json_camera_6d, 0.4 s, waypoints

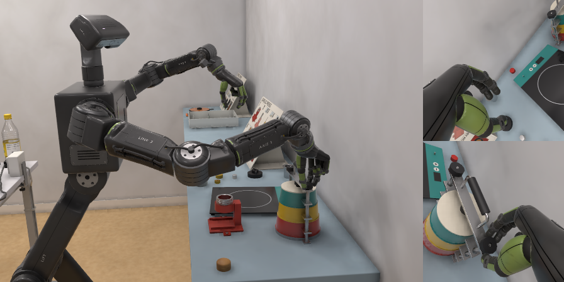R 283 122 1332, 3 97 26, 68 -21 71, 27, tips 15 26 124, 24 68 126, 6 67 126, -9 40 66, -21 39 59. L 82 -141 1767, 3 96 27, -96 -5 28, 35, tips 15 -22 125, 24 -71 125, 6 -71 125, -10 -41 66, -21 -39 59. Base. Camera 664, -3 -97 -26
{"right": {"position": [0.283, 0.122, 1.332], "rotation": [-0.737, -0.154, 0.658, 0.676, -0.206, 0.708], "gripper": 0.027, "thumb": [0.015, 0.026, 0.124], "index": [0.024, 0.068, 0.126], "middle": [0.006, 0.067, 0.126], "ring": [-0.009, 0.040, 0.066], "little": [-0.021, 0.039, 0.059]}, "left": {"position": [0.082, -0.141, 1.767], "rotation": [-0.282, 0.266, -0.922, -0.959, -0.051, 0.278], "gripper": 0.035, "thumb": [0.015, -0.022, 0.125], "index": [0.024, -0.071, 0.125], "middle": [0.006, -0.071, 0.125], "ring": [-0.010, -0.041, 0.066], "little": [-0.021, -0.039, 0.059]}, "base": [0.000, 0.000, 0.000]}

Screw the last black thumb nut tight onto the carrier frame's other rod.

{"right": {"position": [0.283, 0.122, 1.333], "rotation": [-0.497, -0.209, 0.842, 0.867, -0.151, 0.475], "gripper": 0.008, "thumb": [0.017, 0.042, 0.120], "index": [0.023, 0.060, 0.123], "middle": [0.006, 0.059, 0.123], "ring": [-0.009, 0.040, 0.064], "little": [-0.021, 0.039, 0.057]}, "left": {"position": [0.081, -0.141, 1.767], "rotation": [-0.282, 0.266, -0.922, -0.959, -0.050, 0.278], "gripper": 0.034, "thumb": [0.015, -0.021, 0.125], "index": [0.024, -0.070, 0.125], "middle": [0.006, -0.071, 0.125], "ring": [-0.010, -0.040, 0.066], "little": [-0.021, -0.039, 0.060]}, "base": [0.000, 0.000, 0.000]}
